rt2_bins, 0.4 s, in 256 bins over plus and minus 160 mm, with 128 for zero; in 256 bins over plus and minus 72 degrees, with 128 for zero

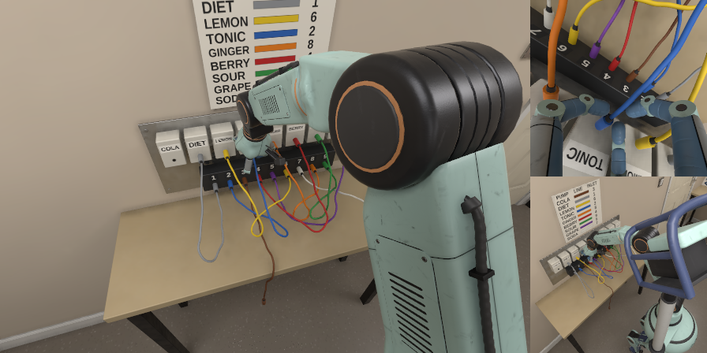R 612 69 1040, 43 0 -90, -6 100 -3, 23, tips 0 -21 132, 15 10 132, -17 10 132. Base. Camera 53 187 1515, 69 -20 -69, -28 -96 0

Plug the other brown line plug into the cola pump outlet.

0 91 131 142 126 129 132 202 128 128 128 127 127 128 128 128 128 128 128 128
